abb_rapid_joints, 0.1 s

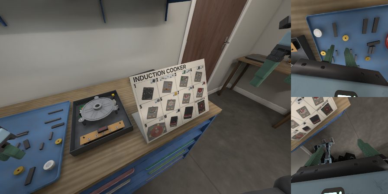R joints 25 128 17 103 130 -92 21, 402 -420 1155, 0 0 -100, 0 -100 0, 110. L joints 116 86 -81 125 -86 95 38, 376 411 948, 0 0 -100, 2 100 0, 33. Torso joints 392. Base. Camera 203 -11 1304, 75 -10 -65, -13 -99 0
T_ROB_R: MoveAbsJ [24.6,128.0,17.5,103.1,129.8,-92.0,21.1], vmax, fine, tool0;
T_ROB_R: g_MoveTo 110.0;
T_ROB_L: MoveAbsJ [115.9,86.0,-81.4,125.0,-86.4,95.0,38.1], vmax, fine, tool0;
T_ROB_L: g_MoveTo 33.0;
Set_torso [391.9];
Set_base [0.0,0.0,0.0];

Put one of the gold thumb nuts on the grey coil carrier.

T_ROB_R: MoveAbsJ [24.4,128.1,17.5,103.0,129.8,-91.9,21.0], vmax, fine, tool0;
T_ROB_L: MoveAbsJ [114.0,90.8,-82.1,126.6,-87.3,93.2,39.4], vmax, fine, tool0;
